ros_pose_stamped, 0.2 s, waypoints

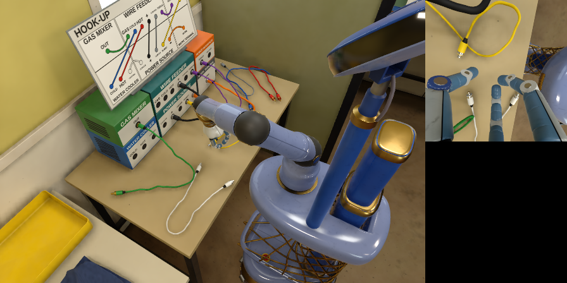R 404 11 916, -16 -21 -97, -92 40 6, 29, tips 0 -43 147, 10 6 146, -10 6 147. Base. Camera -35 719 1911, 36 -53 -76, -85 -52 -4
pose: {position: {x: 0.4045, y: 0.0110, z: 0.9157}, orientation: {x: 0.548, y: -0.826, z: 0.044, w: 0.124}}
gripper: {position: 0.0287}
thumb: {thumb_x: 0.0000, thumb_y: -0.0430, thumb_z: 0.1469}
index: {index_x: 0.0102, index_y: 0.0059, index_z: 0.1463}
middle: {middle_x: -0.0104, middle_y: 0.0064, middle_z: 0.1471}
base: {forward: 0.0000, left: 0.0000, turn_left: 0.000}

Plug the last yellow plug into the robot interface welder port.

pose: {position: {x: 0.4573, y: -0.0182, z: 0.8805}, orientation: {x: 0.583, y: -0.773, z: 0.145, w: 0.202}}
gripper: {position: 0.0285}
thumb: {thumb_x: 0.0000, thumb_y: -0.0428, thumb_z: 0.1469}
index: {index_x: 0.0105, index_y: 0.0060, index_z: 0.1464}
middle: {middle_x: -0.0104, middle_y: 0.0067, middle_z: 0.1470}
base: {forward: 0.0000, left: 0.0002, turn_left: 0.000}
